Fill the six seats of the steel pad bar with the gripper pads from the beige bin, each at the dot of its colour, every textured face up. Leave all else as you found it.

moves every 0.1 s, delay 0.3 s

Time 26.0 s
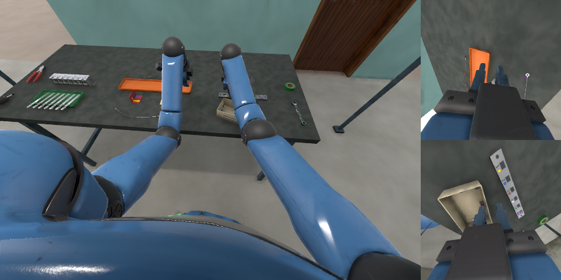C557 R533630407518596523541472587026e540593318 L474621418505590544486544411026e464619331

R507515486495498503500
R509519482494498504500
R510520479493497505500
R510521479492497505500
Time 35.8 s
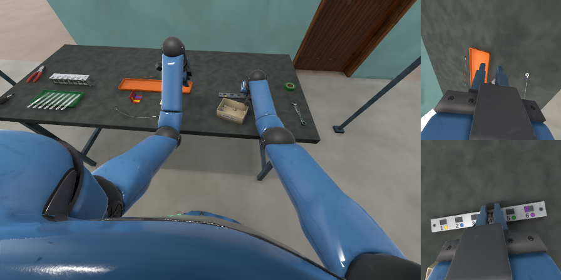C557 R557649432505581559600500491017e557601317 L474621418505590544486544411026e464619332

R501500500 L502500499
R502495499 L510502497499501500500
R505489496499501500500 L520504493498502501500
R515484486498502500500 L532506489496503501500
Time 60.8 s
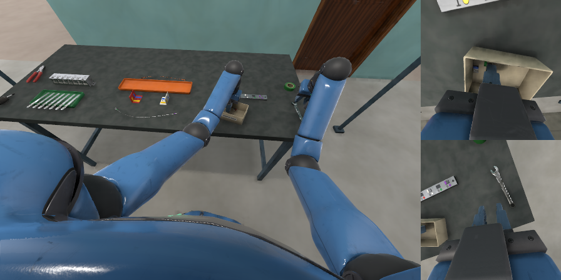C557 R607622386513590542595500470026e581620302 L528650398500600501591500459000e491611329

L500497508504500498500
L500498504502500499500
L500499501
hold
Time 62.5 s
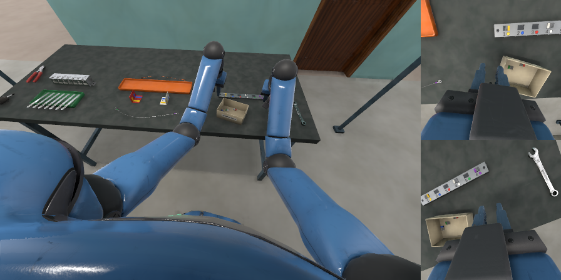C557 R571628394515590541594500466026e562621304 L507630409506597524595502470026e482614331

R456508510 L456489512507493498500
R455508510501501501500 L458490512507493498500
R455507510501502501500 L467491509506495498500
R458507509 L477493506504497499500
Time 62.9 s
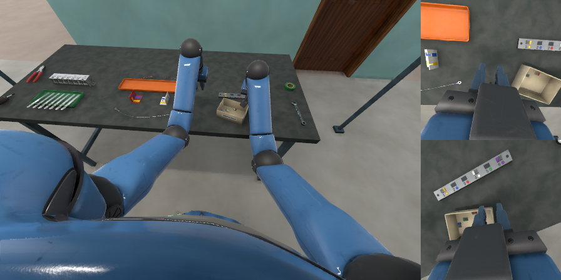C557 R552632399516590540593499463026e552619306 L487625415506593536598501481026e472618331

R467505507500501500500 L488497503502498500500
R477504505
R488502503
L501499499
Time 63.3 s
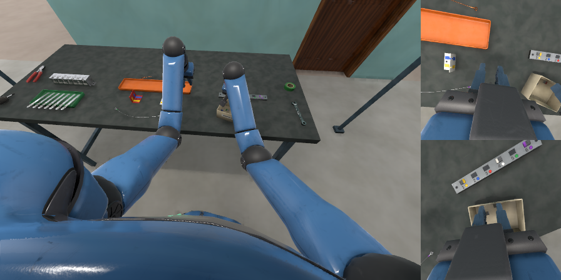C557 R533635403517590540592500461026e542614307 L474621418505590543599500487026e464619331

hold
hold
R500504499501500499500
R500509499503500499500
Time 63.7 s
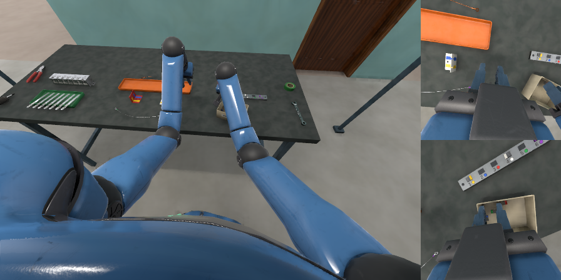C557 R528636404517590540592500461026e538612308 L474621418505590544599500488026e464619331

R500517499505500498500
R501522498507500497500
R501524498507500497500
R501521499506500498500
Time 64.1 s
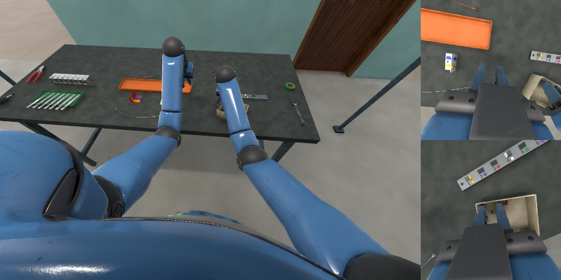C557 R528640404519588544592500461026e538616306 L474621418505590544599500488026e464619331

R500515499503500499500
R500508499
R500503500
R500501500
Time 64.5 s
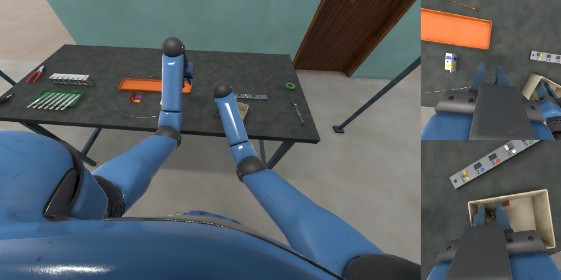C557 R528649403521583551592500461026e539622301 L474621418505590544599500488026e464619331

hold
R500500499501500500487
hold
R500499500
hold
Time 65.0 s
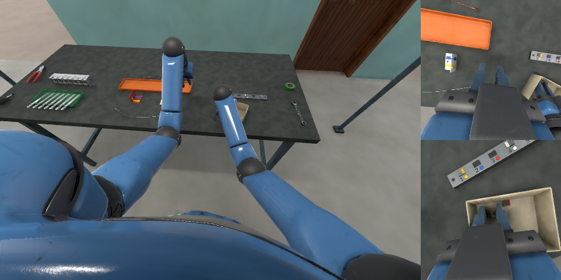C557 R528651403522583551592500461026e539623300 L474621418505590544599500488026e464619331

R500499500500500500493
hold
hold
hold
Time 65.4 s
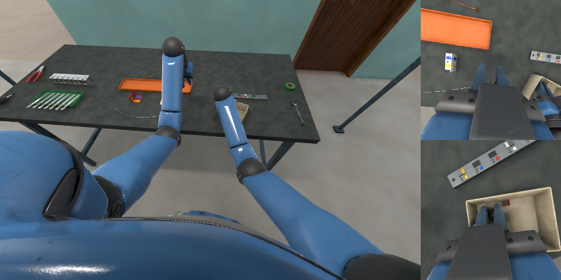C557 R528650403522583552592500461016e539623299 L474621418505590544599500488026e464619331

R500489500500499500500
R500477500500498500500
R504468502499497500500
R510466506499495500500
R520475514500493500500
R530488522500492500500
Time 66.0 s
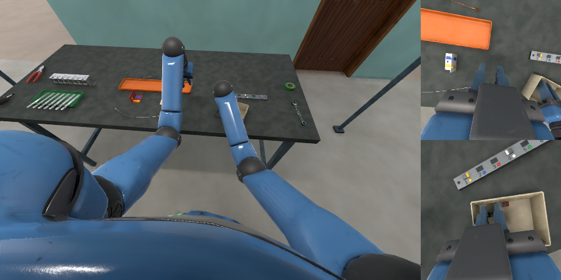C557 R528644403520583552593501463016e539622300 L474621418505590544599500488026e464619331

R537495527500492500500
R540500528500492500500
R539504528500492500500
R538508527501492500500
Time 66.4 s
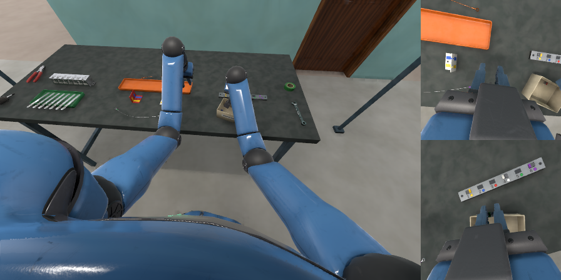C557 R539635411515583553596500473016e544617306 L474621418505590544599500488026e464619331

R538514527501492500500
R536518525501493500500
R527518519501495500500
R517517512501497500500
